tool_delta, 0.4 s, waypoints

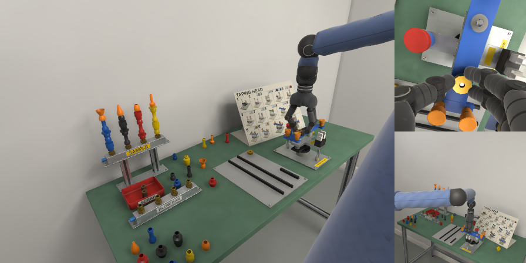R 433 487 950, 0 100 0, 74 0 -67, 15, tips 0 -19 176, 15 14 177, -15 22 178. Base. Camera 1495, -3 44 90, 100 7 0

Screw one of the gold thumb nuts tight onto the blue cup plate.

R497500499500500512485t500528486i500484493m500474490 B500500500
